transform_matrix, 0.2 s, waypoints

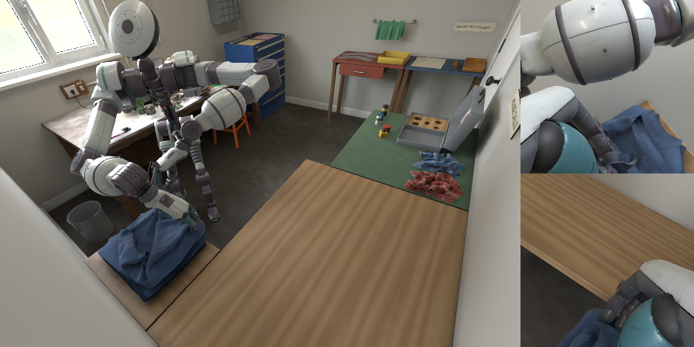R 875 71 104, -19 5 -98, 66 75 -9, 55, tips 22 21 153, 30 96 155, 6 96 155. L 711 9 153, 19 -24 -95, -62 73 -30, 0, tips 22 -49 152, 29 -69 155, 6 -68 153. Base. Camera 1538 240 797, -76 15 -63, 26 96 -8
right matrix: -0.728 0.660 -0.187 0.875 0.663 0.746 0.053 0.071 0.175 -0.085 -0.981 0.104; gripper: 0.055; thumb: 0.022 0.021 0.153; index: 0.030 0.096 0.155; middle: 0.006 0.096 0.155
left matrix: -0.764 -0.618 0.188 0.711 -0.646 0.726 -0.237 0.009 0.010 -0.302 -0.953 0.153; gripper: 0.000; thumb: 0.022 -0.049 0.152; index: 0.029 -0.069 0.155; middle: 0.006 -0.068 0.153
base: 0.000 0.000 0.000

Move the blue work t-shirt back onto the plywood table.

right matrix: -0.728 0.660 -0.186 0.875 0.663 0.747 0.053 0.071 0.174 -0.085 -0.981 0.102; gripper: 0.056; thumb: 0.021 0.020 0.153
left matrix: -0.764 -0.618 0.189 0.711 -0.646 0.726 -0.236 0.009 0.009 -0.302 -0.953 0.153; thumb: 0.023 -0.057 0.150; index: 0.029 -0.063 0.153; middle: 0.006 -0.067 0.153
